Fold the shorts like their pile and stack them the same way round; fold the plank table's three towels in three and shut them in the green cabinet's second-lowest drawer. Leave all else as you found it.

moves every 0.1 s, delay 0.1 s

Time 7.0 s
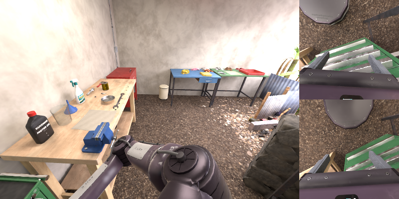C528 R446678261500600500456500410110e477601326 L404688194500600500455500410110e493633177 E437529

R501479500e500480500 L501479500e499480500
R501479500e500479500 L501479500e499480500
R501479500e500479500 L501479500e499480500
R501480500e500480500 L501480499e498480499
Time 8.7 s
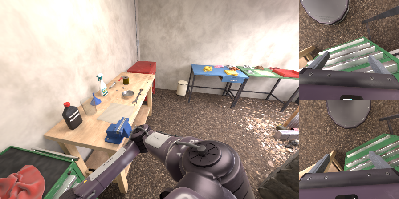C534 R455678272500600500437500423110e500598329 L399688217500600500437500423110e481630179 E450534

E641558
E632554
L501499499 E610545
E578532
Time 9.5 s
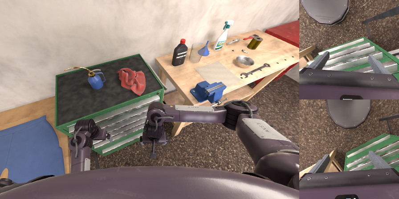C554 R505670294500600500400500498110e577590296 L427680301500600500400500499110e451623214 E500554

hold
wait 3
B499503501
B497508502
B496513504
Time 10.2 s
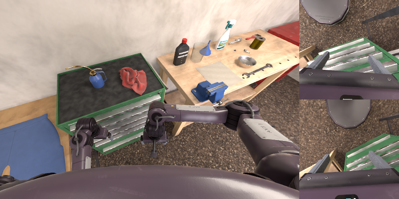C554 R505670294500600500400500499110e577590296 L427680301500600500400500499110e451623214 E500554

B494518505
B492523507
B491527508
B490530509
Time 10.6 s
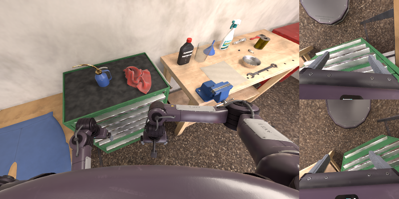C554 R505670294500600500400500499110e577590296 L427680301500600500400500499110e450623214 E500554

B488534510
B487539511
B486543513
B484546514
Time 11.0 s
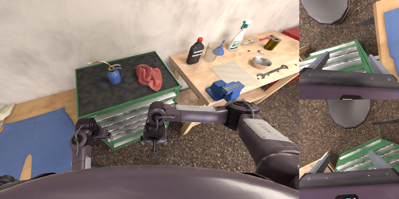C554 R505670294500600500400500499110e576590296 L427680301500600500400500499110e450623214 E500554

B483549515
B482552515
B481555516
B480557517
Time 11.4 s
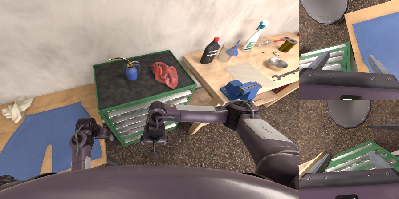C554 R505670294500600500400500499110e577590296 L427680301500600500400500499110e451623214 E500554

B480559518
B479561518
B478563518
B478565519
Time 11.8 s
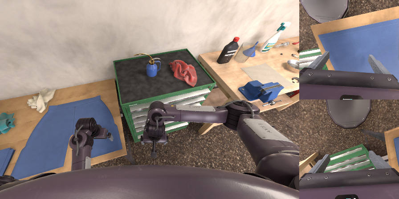C554 R505670294500600500400500499110e577590296 L427680301500600500400500499110e451623214 E500554

B478565520
B477566520
B476566520
B477566519
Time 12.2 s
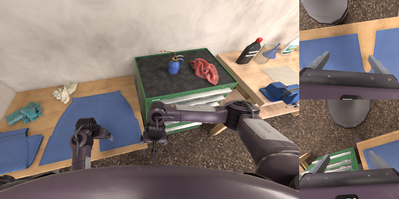C554 R505670294500600500400500499110e577590296 L427680301500600500400500499110e451623214 E500554

B477565519
B477565519
B478564519
B479562519
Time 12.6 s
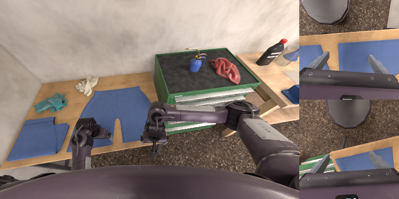C554 R505670294500600500400500499110e577590296 L427680301500600500400500499110e451623214 E500554

B479560518
B479559517
B480557517
B482554516
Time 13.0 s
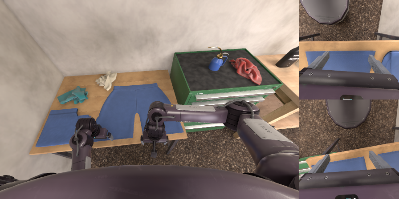C554 R506670294500600500400500499110e578590296 L427680301500600500400500499110e451623214 E500554

B483551515
B484548514
B485544513
B486541512
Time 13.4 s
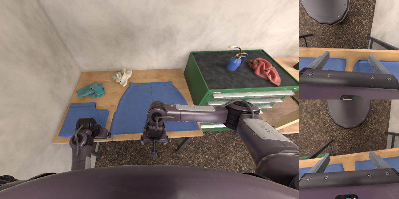C554 R506670294500600500400500499110e578590296 L428680302500600500400500499110e452623215 E500554

B487537511
B489533510
B490529509
B491525507
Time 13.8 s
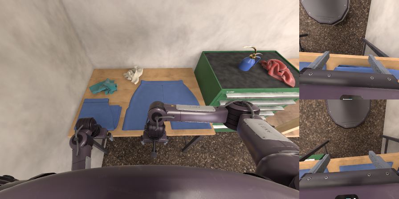C554 R506670294500600500400500499110e578590296 L428680302500600500400500499110e452623215 E500554

B493520506
B495515505
B497511504
B498507502
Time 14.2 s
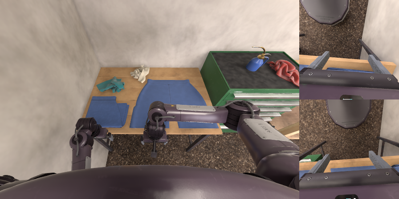C554 R506670294500600500400500499110e578590296 L428680302500600500400500499110e452623215 E500554

hold
hold
hold
L504500503503498501500
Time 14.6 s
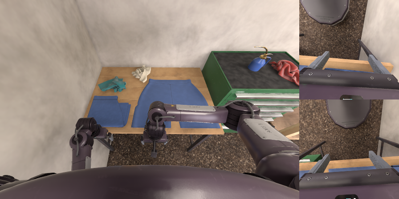C554 R506670294500600500400500499110e578590296 L427680302500600500400500499110e451623215 E500554

L507500507507496501500
L511500511511495502500
L515501514514494503500
L517500516515493503500
